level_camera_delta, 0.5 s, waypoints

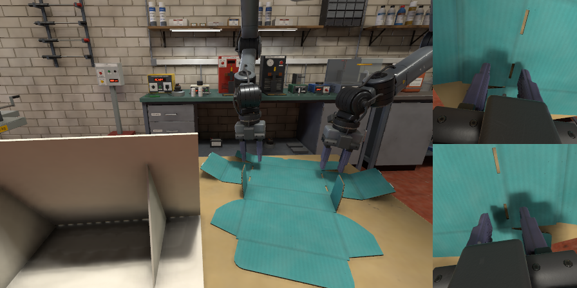R 120 315 701, 10 100 -3, -96 10 25, 42. L 362 317 632, -10 99 3, -96 -10 26, 42. Base. Camera 364, 0 36 93, 100 1 0

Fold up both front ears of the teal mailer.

R464506578500500499500 L576498552500500501500 B500500500
